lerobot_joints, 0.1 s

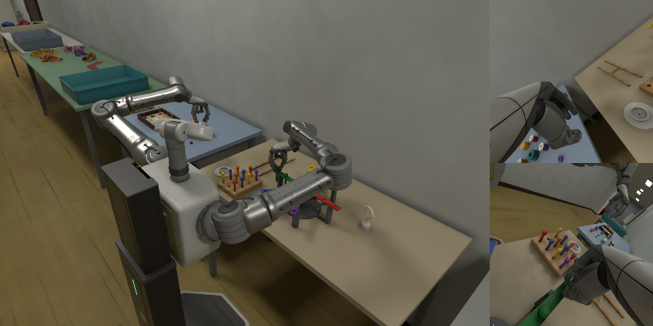R joints 96 39 -76 93 128 -60 -44, 586 64 132, 0 3 -100, -35 94 3, 11, tips 16 38 135, 25 65 136, 7 64 136, -11 43 69. L joints 101 121 -84 125 98 -64 25, 473 522 247, 0 0 -100, -100 4 0, 28, tips 15 -28 134, 26 -73 136, 7 -73 135, -11 -43 71. Torso joints 563. Base. Camera -362 -841 952, 54 66 -52, 77 -64 -1
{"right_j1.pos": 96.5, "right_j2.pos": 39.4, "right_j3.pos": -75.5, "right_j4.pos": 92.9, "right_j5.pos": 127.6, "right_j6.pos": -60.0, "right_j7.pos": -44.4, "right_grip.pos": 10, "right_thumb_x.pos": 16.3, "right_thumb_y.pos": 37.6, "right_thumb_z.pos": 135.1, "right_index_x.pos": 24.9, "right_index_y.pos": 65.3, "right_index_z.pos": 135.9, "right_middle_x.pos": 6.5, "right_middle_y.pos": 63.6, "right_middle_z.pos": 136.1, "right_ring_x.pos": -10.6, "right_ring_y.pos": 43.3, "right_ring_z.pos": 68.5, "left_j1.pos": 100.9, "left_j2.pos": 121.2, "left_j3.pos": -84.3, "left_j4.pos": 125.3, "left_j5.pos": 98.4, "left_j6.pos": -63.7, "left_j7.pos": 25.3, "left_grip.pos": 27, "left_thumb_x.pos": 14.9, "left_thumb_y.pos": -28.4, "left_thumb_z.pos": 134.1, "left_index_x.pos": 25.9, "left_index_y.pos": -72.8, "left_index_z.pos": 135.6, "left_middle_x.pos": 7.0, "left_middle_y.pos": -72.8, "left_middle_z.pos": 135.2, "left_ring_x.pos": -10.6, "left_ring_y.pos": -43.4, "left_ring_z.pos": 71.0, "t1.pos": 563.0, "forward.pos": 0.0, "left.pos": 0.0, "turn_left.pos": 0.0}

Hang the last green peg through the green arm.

{"right_j1.pos": 96.3, "right_j2.pos": 39.4, "right_j3.pos": -75.6, "right_j4.pos": 93.1, "right_j5.pos": 127.3, "right_j6.pos": -59.7, "right_j7.pos": -44.4, "right_grip.pos": 0, "right_thumb_x.pos": 17.3, "right_thumb_y.pos": 41.3, "right_thumb_z.pos": 134.2, "right_index_x.pos": 24.5, "right_index_y.pos": 63.7, "right_index_z.pos": 135.5, "right_middle_x.pos": 6.5, "right_middle_y.pos": 61.7, "right_middle_z.pos": 134.9, "right_ring_x.pos": -10.7, "right_ring_y.pos": 43.3, "right_ring_z.pos": 68.9, "left_j1.pos": 100.9, "left_j2.pos": 121.2, "left_j3.pos": -84.3, "left_j4.pos": 125.3, "left_j5.pos": 98.4, "left_j6.pos": -63.7, "left_j7.pos": 25.3, "left_grip.pos": 28, "left_thumb_x.pos": 15.1, "left_thumb_y.pos": -28.7, "left_thumb_z.pos": 134.1, "left_index_x.pos": 25.9, "left_index_y.pos": -72.9, "left_index_z.pos": 135.6, "left_middle_x.pos": 6.9, "left_middle_y.pos": -72.0, "left_middle_z.pos": 135.1, "left_ring_x.pos": -10.6, "left_ring_y.pos": -43.2, "left_ring_z.pos": 71.1, "t1.pos": 563.1, "forward.pos": 0.0, "left.pos": 0.0, "turn_left.pos": 0.0}
